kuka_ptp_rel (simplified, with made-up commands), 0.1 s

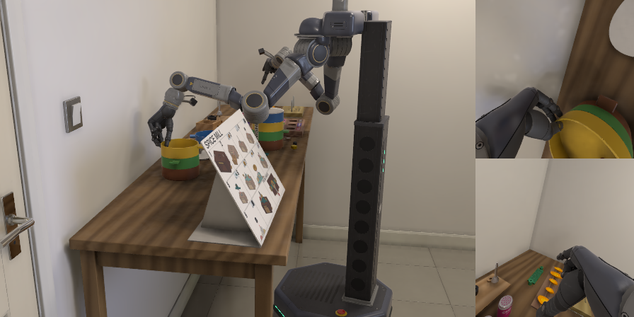R joints 54 25 -46 116 -26 -83 63, 503 -418 250, 53 -23 -82, 29 -86 43, 72, tips 15 -13 123, 15 106 124, 7 44 74, -10 40 66, -22 39 60. L joints 52 56 -54 65 23 -83 -22, 543 501 109, -33 49 -81, -91 4 40, 3, tips 16 -36 125, 25 -55 126, 6 -52 125, -10 -43 56, -22 -42 51. Torso joints 690. Base. Camera -431 2070 596, 38 -88 -28, -92 -40 0

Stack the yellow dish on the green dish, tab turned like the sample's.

L: PTP_REL {A1 -0.03, A2 0.02, A3 0.01, A4 -0.07, A5 0.01, A6 0.03, A7 -0.02}
L: GRIP(8.9)
L: SET_thumb({thumb_x 0.1, thumb_y 1.7, thumb_z 0.1})
L: SET_index({index_x 0.1, index_y -1.9, index_z 0.1})
L: SET_middle({middle_x 0.0, middle_y -1.6, middle_z -0.1})
